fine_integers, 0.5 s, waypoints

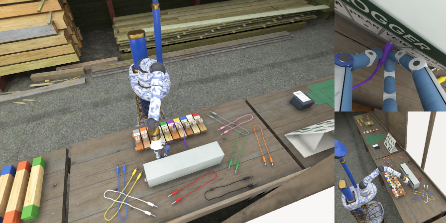R 732 -83 62, 49 0 -87, 4 -100 2, 5, tips 0 -23 145, 6 0 147, -3 0 145. Base. Camera 1195 -158 1092, -61 17 -77, 31 95 -3
73201,-8300,6239,30307,630,7932,508,0,-2261,14512,614,35,14736,-286,-1,14484,0,0,0

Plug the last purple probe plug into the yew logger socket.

74395,-8282,6192,30273,607,8026,3946,0,722,12723,-3369,-1957,10542,3214,-1899,10788,18,-2,-1
